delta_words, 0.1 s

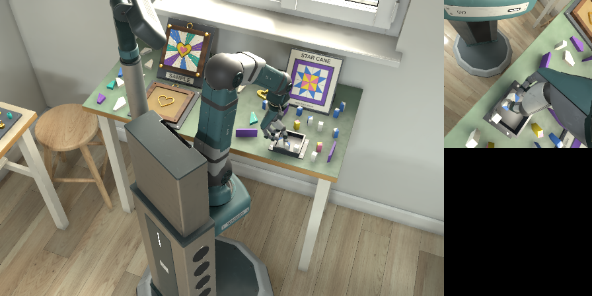R 204 1277 1162, 56 80 -22, -75 60 28, 0, tips 17 35 124, 18 59 109, 6 40 64. Base. Camera 2108, 0 75 66, 100 0 0

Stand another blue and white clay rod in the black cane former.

R right 12 near 4 tipaway 0 close 1t500505499i500497499m500501501
